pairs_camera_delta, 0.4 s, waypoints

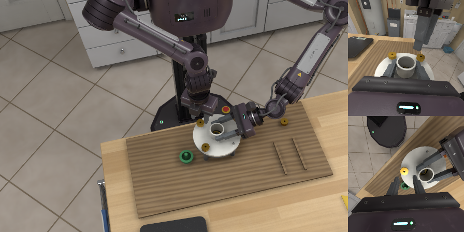R 89 4 1416, 8 52 85, 89 34 -30, 36. L 148 50 1432, -90 35 27, -17 -83 53, 49. Base. Camera 1366, -8 -52 -85

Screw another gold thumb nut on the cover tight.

R: position x=+0 y=-2 z=+17 rotation rx=-1.6 ry=-10.6 rz=-16.9 | L: position x=+0 y=+0 z=+0 rotation rx=+0.1 ry=+0.0 rz=-0.1 grip=-10 | base forward=+0 left=+0 turn_left=+0.0
